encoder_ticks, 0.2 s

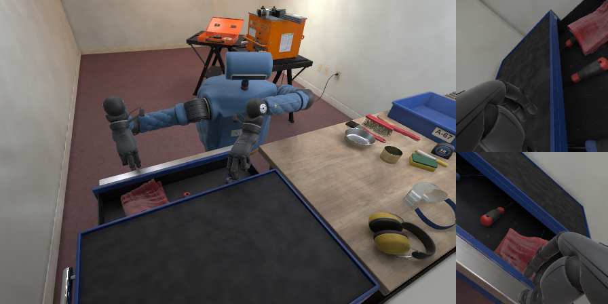R joints 143 117 -82 116 93 -99 -1, 330 -571 124, 1 0 -100, 100 0 1, 15, tips 17 30 123, 25 61 125, 6 60 125, -13 40 66. L joints 127 -15 -86 62 84 -63 20, 561 -237 164, 25 5 -97, -49 87 -8, 60, tips 17 -8 124, 27 -85 125, 6 -85 124, -13 -40 67. Torso joints 185. Camera 1043 -533 715, -69 34 -64, 42 91 3
3680,3376,1117,3367,3112,922,2036,15,17,30,123,25,61,125,6,60,125,-13,40,66,3498,1875,1069,2754,3003,1333,2271,60,17,-8,124,27,-85,125,6,-85,124,-13,-40,67,185

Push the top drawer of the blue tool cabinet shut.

3615,3447,1189,3368,3150,923,1974,6,17,34,123,25,56,125,6,54,125,-13,40,66,3500,1874,1070,2753,3004,1332,2269,60,17,-9,124,27,-84,124,6,-85,124,-13,-40,67,184
